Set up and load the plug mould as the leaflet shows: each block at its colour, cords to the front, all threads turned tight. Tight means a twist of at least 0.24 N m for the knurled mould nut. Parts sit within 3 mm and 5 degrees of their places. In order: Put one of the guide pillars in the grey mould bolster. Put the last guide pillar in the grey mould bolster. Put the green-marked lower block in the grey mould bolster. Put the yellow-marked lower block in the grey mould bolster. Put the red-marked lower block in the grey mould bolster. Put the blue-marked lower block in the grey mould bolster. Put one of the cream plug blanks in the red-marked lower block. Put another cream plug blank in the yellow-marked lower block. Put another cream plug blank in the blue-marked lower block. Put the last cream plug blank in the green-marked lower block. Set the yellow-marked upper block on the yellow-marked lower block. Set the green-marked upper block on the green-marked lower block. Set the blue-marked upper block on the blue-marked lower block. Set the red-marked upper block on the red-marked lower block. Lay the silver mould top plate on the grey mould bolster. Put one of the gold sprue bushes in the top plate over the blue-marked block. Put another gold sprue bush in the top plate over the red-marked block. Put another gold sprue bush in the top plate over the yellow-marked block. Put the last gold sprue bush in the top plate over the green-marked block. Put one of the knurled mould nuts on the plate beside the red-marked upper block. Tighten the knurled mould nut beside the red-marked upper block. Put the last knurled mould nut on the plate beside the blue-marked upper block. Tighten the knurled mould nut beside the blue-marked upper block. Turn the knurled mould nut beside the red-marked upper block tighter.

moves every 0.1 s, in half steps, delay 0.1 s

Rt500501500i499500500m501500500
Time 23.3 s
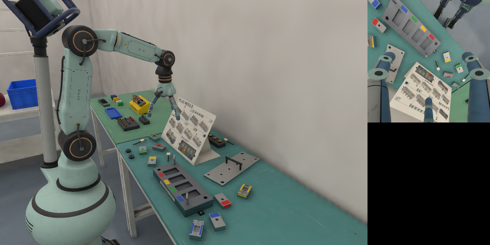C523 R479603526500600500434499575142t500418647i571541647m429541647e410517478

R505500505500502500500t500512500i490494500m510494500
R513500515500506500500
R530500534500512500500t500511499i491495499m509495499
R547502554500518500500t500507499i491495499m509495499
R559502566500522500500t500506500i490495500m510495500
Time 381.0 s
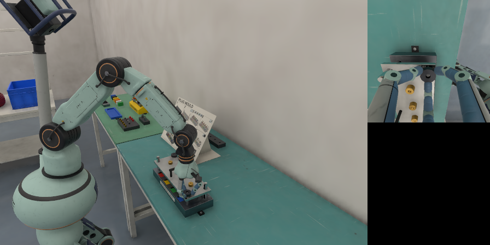C523 R501663457500600500400500500031t500477646i520511646m478511647e437543476

R500498500498418500500t500494500i506503500m496503500
R500500500500394500500
R500500500500386502500t500498500m499502500
R500500500500384502500
R500500500500382500500m500501500
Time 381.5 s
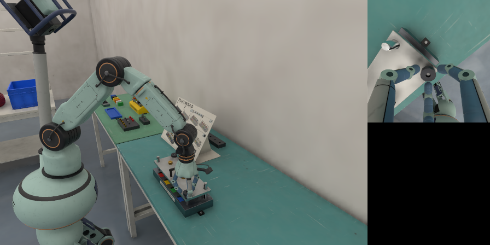C523 R501663457500600500434500425042t500471646i525514646m475514647e437543476

R500500500500384500500
R500500500500382500500
R500500500500382502500
R500500500500384502500
R500500500500384500500
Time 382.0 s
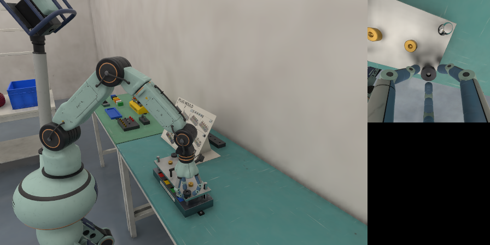C523 R501663457500600500548500412042t500471646i525514646m475514647e437543476

R500500500500384500500
R500500500500382500500
R500500500500382500500
R500500500498382502500
R500500500498384502500
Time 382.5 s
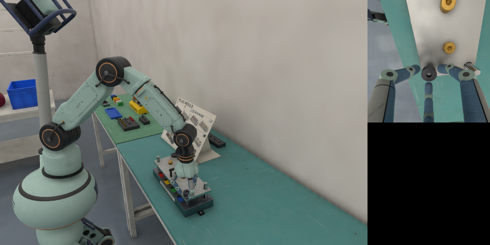C523 R501663457500600500600500504042t500471646i525514646m475514647e437543476

R500500500500384500500
R500500500500384500500
R500500500500384502500
R500500500500384502500
R500500500500384500500
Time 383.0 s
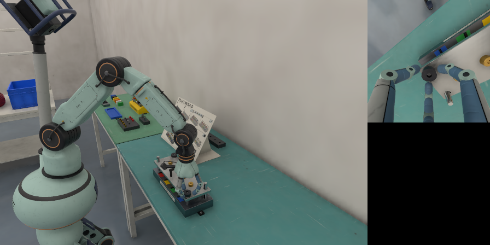C523 R501663457500600500551500586042t500471646i525514646m475514647e437543476

R500500500500382500500
R500500500498382500500
R500502500498382500500
R500504500500386500500t500505500i495498500m505497500
R500504500500408502500t500510500i491495500
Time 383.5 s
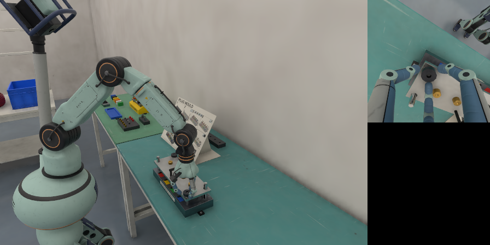C523 R501663457500600500445500584042t500471646i525514646m475514647e437543476

R500502500500432500500t500507500
R500500500500462500500t500504500i496498500m505497500
R500500500500486500500t500502499i498499499m504498499
R500500502t500508497i492495496m511494495
Rt500511495i488492493m515492492
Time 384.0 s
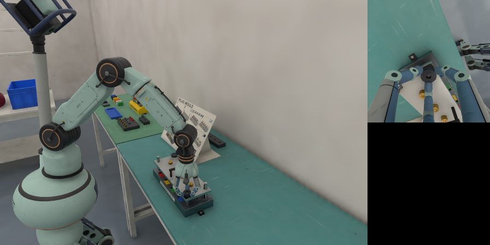C523 R501663457500600500415500553029t500478647i519511647m479511647e438544476

Rm514493493
Ri488494494
hold
R500498502m512493494
hold
Rt500511495i488494494m513492493
Rt500512494i486493493m515491492
Rt500514494i484491492m517490491
R500498502500514500500t500515493i483491491
R500498502500540500500m517489490
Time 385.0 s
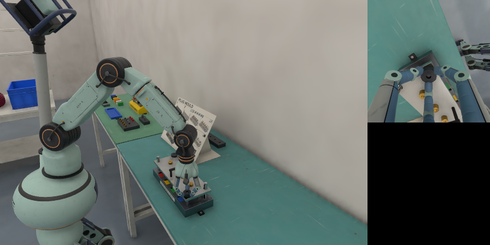C523 R501664457500600500415500553026t500479646i518510646m481511646e438544476

R500498502500570500500
R500498502500598500500
R500498500500614498500
R500498500500618498500
R500498500500618500500
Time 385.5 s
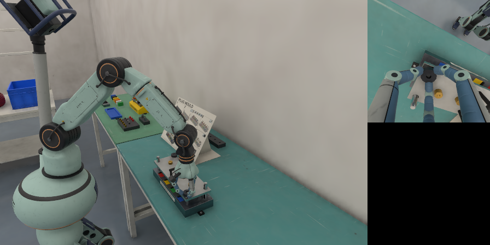C523 R501664457500600500471500596026t500479646i519509646m481511646e438544476

R500498500502616500500i482493491m516488491
R500498500500614498500
R500498500500614498500
R502498500500616500500
R502498500500616500500
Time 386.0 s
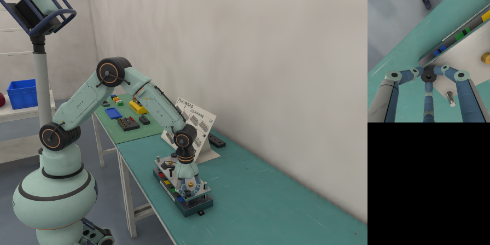C523 R501664457500600500573500569026t500479646i518509646m481511646e438544476

R500498498500616498500
R500498498500618498500
R500498498500618498500i482493491m516487491
R500498498500616498500
R500498498502616500500
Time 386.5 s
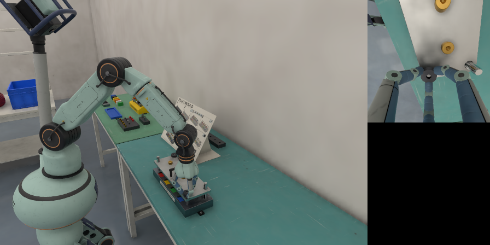C523 R501664457500600499594500465026t500479646i519509646m481511646e438544477

R500498498502618500500
R498498498500618498500
R498498498500616498500
R498498498500616500500
R498498498500616500500
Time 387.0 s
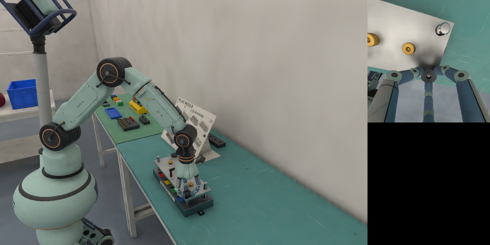C523 R501664457501600500510500401026t500479646i518510646m481511646e438544476

R498498498500616500500
R498498500500618500500
R498498500500618500500
R496498500500616500500
R498498500500606500500t500507497i491497496m508493496
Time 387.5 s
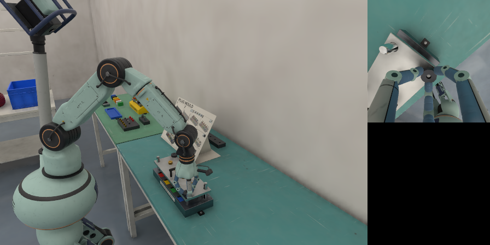C523 R501664457500600500416500446026t500479646i518510646m481511646e438544476

R498498500500584500500t500501500i499500500m501500500
R498496502t500498500i502501500m498501500
R498494502500484500500t500496500i503502500m497502500
R500496502500434500500t500495500i505504500m495503500
R500498500500402500500t500494500i505504500
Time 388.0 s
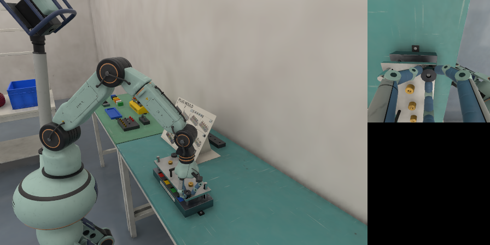C523 R501663457500600500400500495031t500476646i521511646m479512647e438544476

R500500500500388500500t500496500i503503500
R500500500500386500500
R500500500500384500500
R500500500500382500500
R500500500498382500500
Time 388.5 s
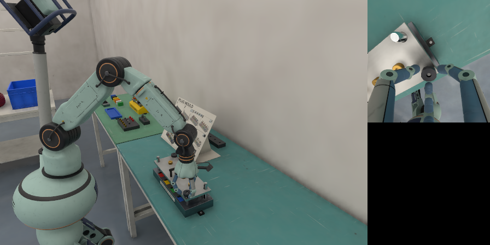C523 R501663457500600500462500407042t500471646i525514646m475515647e437543476

R500500500498382500500
R500500500500382502500
R500500500500384502500
R500500500500384500500
R500500500500384500500
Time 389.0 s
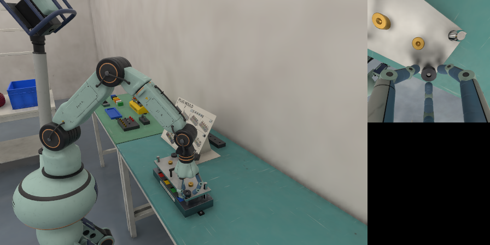C523 R501663457500600500558500418042t500471646i525515646m475515647e438543477

R500500500500384502500
R500500500500384502500
R500500500500384500500
R500500500500384500500
R500500500498384500500
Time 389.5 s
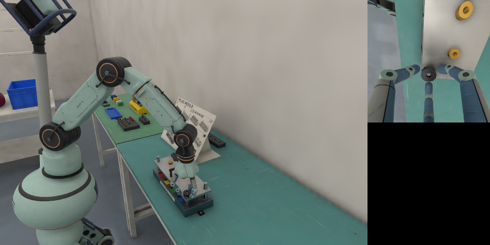C523 R501663457500600500599500516042t500471646i525515646m475515647e437543476

R500500500498384500500
R500500500500382502500
R500500500500384502500
R500500500500384500500
R500500500500384500500
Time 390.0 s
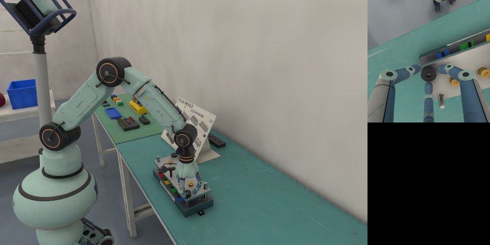C523 R501663457500600500530500596042t500471646i525515646m475515647e438544476

R500500500498382500500
R500504500498384500500
R500504500500394500500t500510500i492495500m505497499
R500502500500418500500
R500500500500446500500t500505500i497498500m505497500
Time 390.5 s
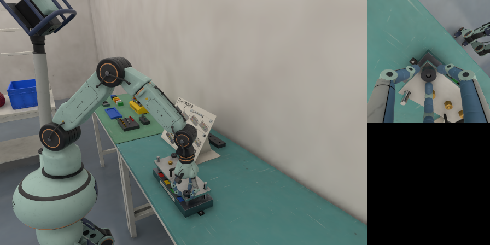C523 R501664457500600500430500571040t500472646i524514646m475514647e438544476

R500500500500476500500t500499500i499499500m504498500
Ri501500500m504498500
Rt500505499i496497499m503499499
Rt500509497i491495496m508496496
Rt500509497i490495496
Rt500509496i489494495m510494495
Rt500510496i488493494m512493494
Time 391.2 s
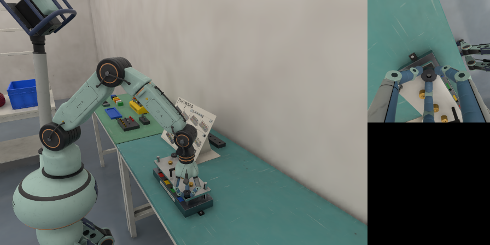C523 R501664457500600500415500552027t500478646i519511646m481511646e438544476

Rt500511496i487492494
R500500498
hold
R498500500
R498500500500504500500t500513494i483490491m517491492
R498500500500524500500t500518491i477487486m522488487
R500500500500550500500t500520490i476486485m524487486
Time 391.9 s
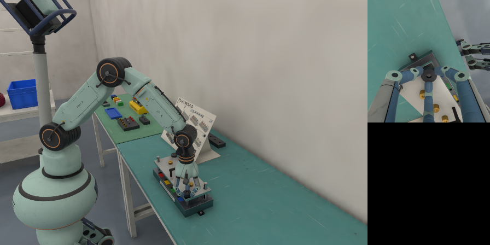C523 R501664457501600500417501555027t500479646i518511646m481511646e438544476

R500500500500578500500
R498500500500600500500t500517492i479487488m521490489
R498500500500608500500t500515494i481489490m518491491
R500500500502610500500t500517492i479487488m521490489
R500500500502608500500t500519491i477486486m523488487
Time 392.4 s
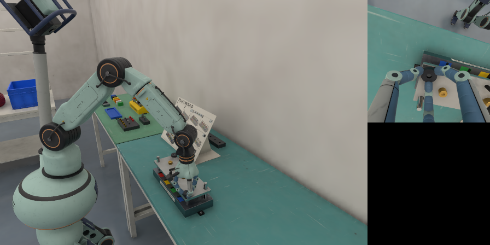C523 R501664457500600500486500599026t500479646i518511646m481510646e438544476

R500500500500608500500t500520490i475486485m524488486
R500500500500610500500t500519490m523488486
R500500500500610498500i476486485
R500500500500610498500
R500500500500610498500
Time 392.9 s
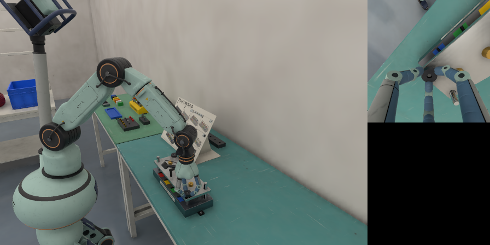C523 R501664457500600500578500562026t500480646i518511646m482511646e438544476

R502500500500610500500t500519490i475485484m524488486
R502500500500612500500
R502500500500610498500
R502500500500610498500
R502500500500610498500t500520490i474487484
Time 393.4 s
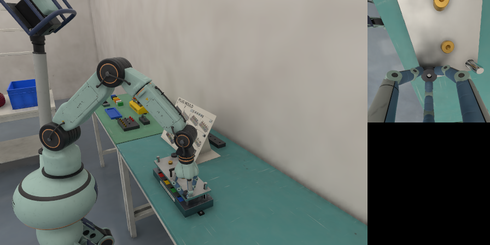C523 R501664457500600500593500464026t500479646i519510646m482511646e438544476

R502500498500606498500
R502500498500590498500
R502500498500570500500
R502500498500560500500
R502500498500558498500
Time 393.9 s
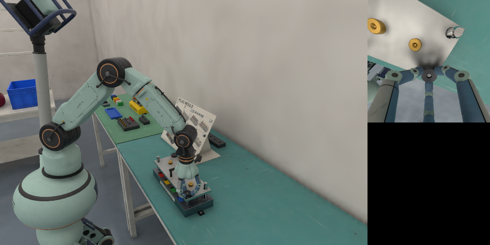C523 R501664457500600500535500406026t500479646i519510646m482511645e438544476

R502500498500558498500
R502500498500560500500
R502500496500560500500
R502500496500558500500i472489484m521485487
R500500498500542500500
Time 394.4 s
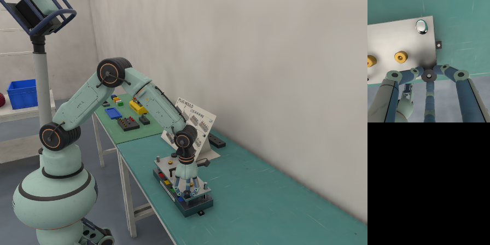C523 R501664457500600500480500402025t500480646i519507645m484514645e438544476

R498500498500528500500i471495485m520481486
R498500498500522500500i471497485m518480486
R498500498500520500500
R498500498498520500500i471499486m517478487
R498500498498520500500
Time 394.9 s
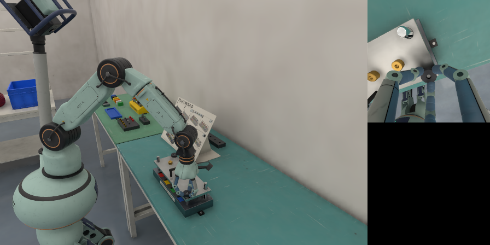C523 R501664457500600500456500410025t500480646i519505645m484515645e438544476

R498500498500520500500i471500485m516478487
R498500498500520500500
R498500498500520500500t500519491i471500486
R496500500500520500500
R496500500500520500500t500519490i471499485m519477485
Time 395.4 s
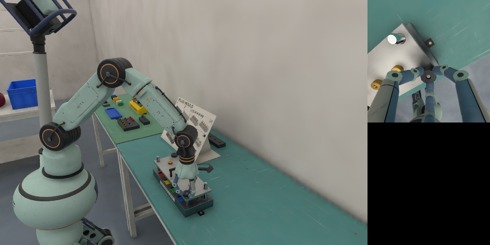C523 R501664457500600500440500420025t500480646i518507645m482514646e438544476

R496500500500520500500
R496500500500520500500i471500485m518477486
R496500500500520500500
R500500500500496500500
Ri470501486m518476486
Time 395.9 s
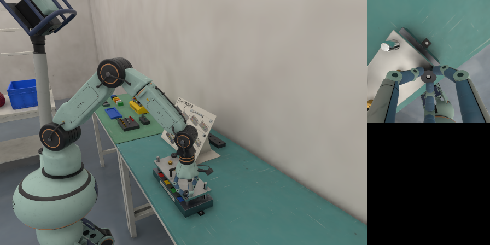C523 R501664457500600500428500431025t500480646i518508645m482514646e438544476

hold
hold
hold
R496500500500512500500
R496500500500522500500
R498500500500524500500t500518491i472501486
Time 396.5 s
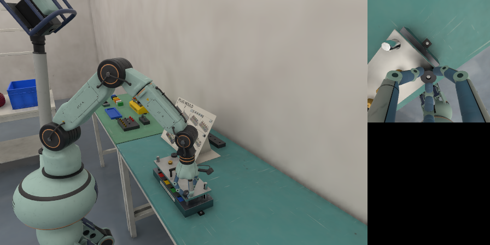C523 R502664457500600500428500431025t500481645i517509645m480512646e438544476

R498500502500524500500
R498500502500526500500
R498500502500526500500
R498500502500520500500
R496500502500514500500t500517492i473501487m519476485
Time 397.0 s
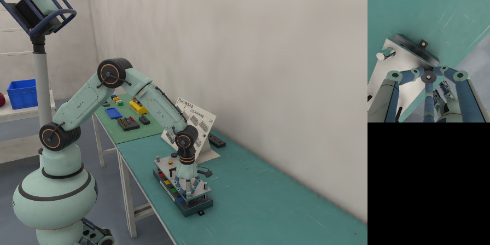C523 R502664457500600500415500447025t500481645i517509645m480513646e438544476

R496500502500512500500
R500500500500498500500
hold
hold
R498500502500504500500
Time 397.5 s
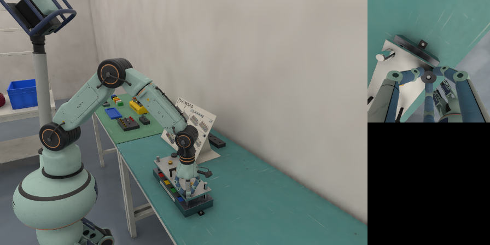C523 R502664457500600500415500448025t500481645i517509645m479513646e439545476

hold
Rt500513494i479499490m518482488
Rt500505498i492499497m507492497
Rt500499500i501500500m499500500
R500500500t500497500i502502500m497501500
Rt500496500i503504500m495502500
Rt500491500i506506500m493503500
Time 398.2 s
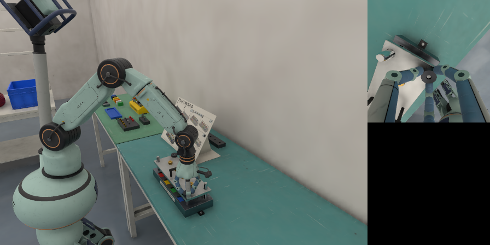C523 R502664457500600500414500449030t500479646i520509646m478514647e438544476

Ri507506501m495502500
Ri505503501m498500500
Rm501499500
Rt500500501
hold
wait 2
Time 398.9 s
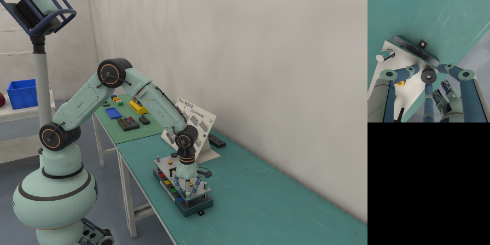C523 R502664457500600500414500449044t500470647i526515647m474515647e438545476

R500482500t500498500i502501500m498501500
R500464500
R498446502500496500500
R498438506500486500500
R496450518500460500500
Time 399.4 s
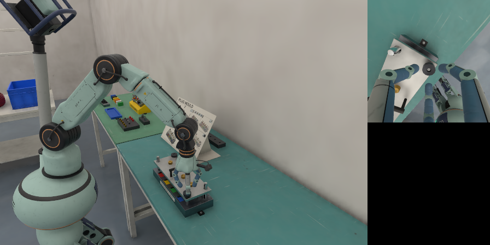C523 R501655457500600500415500447047t500469647i528516647m472516647e435541477

R493468532500434502500
R491484538500420502500
R493494538500414500500
R493498540500410500500
R491500542500410502500
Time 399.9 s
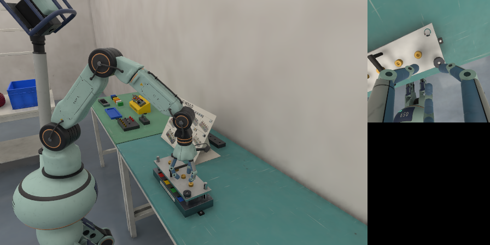C523 R499649466500600499468500405048t500468647i528516647m472516647e430536482

R491500542500412502500
R491500540500412502500
R491500540502410500500
R493500540502412500500
R493500540500414502500
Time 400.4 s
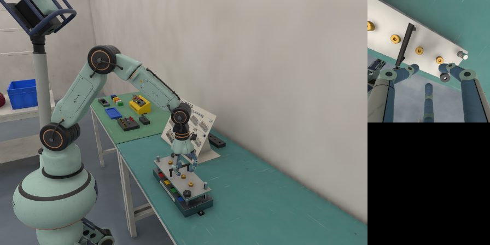C523 R497649478500600500550500413048t500468647i528516647m472516647e428534486

R491500540500410502500
R491500540500410500500
R491500540500412500500
R491500540500412502500
R491500542500410502500
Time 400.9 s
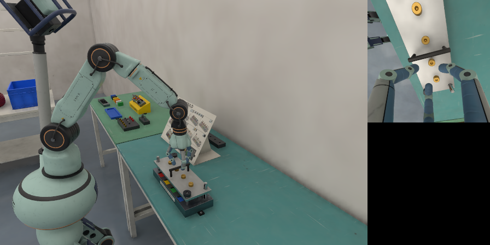C523 R495649489500600499598500480048t500468647i528516647m472516647e426533491

R491500542500410500500
R491500540500410500500
R491502540500412502500
R493502540500412502500
R493500542500412502500
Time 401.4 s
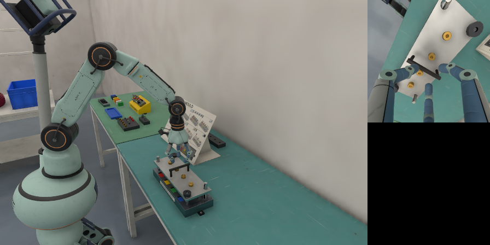C523 R492649500500600499580500560048t500468647i528516647m472516647e424532495

R491500542500410500500
R491500540500410500500
R491500540500412502500
R491500540500412502500
R491500540502410500500
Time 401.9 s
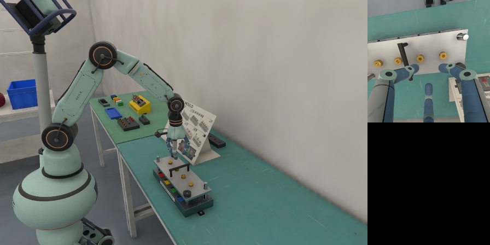C523 R490649512500600499507501600048t500468647i528516647m472516647e423532499

R491500540502412500500
R491500540500412500500
R491500542500410500500
R493500542500412500500
R493502540500412500500
